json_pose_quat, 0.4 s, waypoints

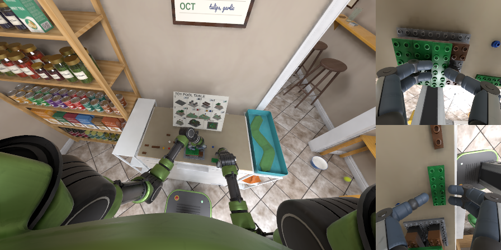R 405 -179 39, 0 0 -100, -100 4 0, 33, tips 0 -26 129, 12 25 131, -12 25 131. L 463 -10 67, 0 0 -100, 2 -100 0, 19, tips 0 19 128, 12 -18 130, -12 -18 130. Base. Camera 102 8 946, 54 7 -84, 13 -99 0
{"right": {"position": [0.405, -0.179, 0.039], "rotation": [0.001, -0.694, 0.720, 0.001], "gripper": 0.033, "thumb": [0.000, -0.026, 0.129], "index": [0.012, 0.025, 0.131], "middle": [-0.012, 0.025, 0.131]}, "left": {"position": [0.463, -0.010, 0.067], "rotation": [0.001, -1.000, -0.010, 0.002], "gripper": 0.019, "thumb": [0.000, 0.019, 0.128], "index": [0.012, -0.018, 0.130], "middle": [-0.012, -0.018, 0.130]}, "base": [0.000, 0.000, 0.000]}

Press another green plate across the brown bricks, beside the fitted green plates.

{"right": {"position": [0.404, -0.179, 0.039], "thumb": [0.000, -0.025, 0.129]}, "left": {"position": [0.463, -0.010, 0.072], "gripper": 0.012, "thumb": [0.000, 0.016, 0.130], "index": [0.012, -0.014, 0.131], "middle": [-0.012, -0.014, 0.131]}}
